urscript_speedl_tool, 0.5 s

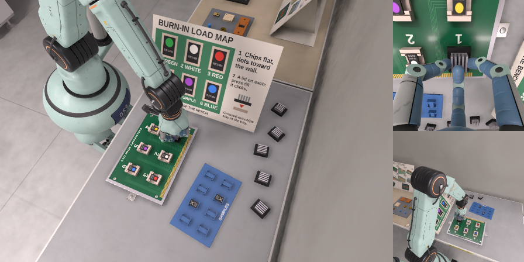R -92 743 386, 1 100 4, 79 -3 61, 19, tips 0 -20 146, 20 12 147, 8 -4 131. Camera 790, -3 88 47, 100 4 0

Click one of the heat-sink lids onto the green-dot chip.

speedl(in_tool([0.000, 0.000, 0.015, 0.00, 0.00, 0.00]), a=5)
rq_move(225)
set_thumb([0.000, -0.008, 0.004])
set_index([0.004, 0.005, 0.002])
set_middle([0.000, 0.000, 0.000])
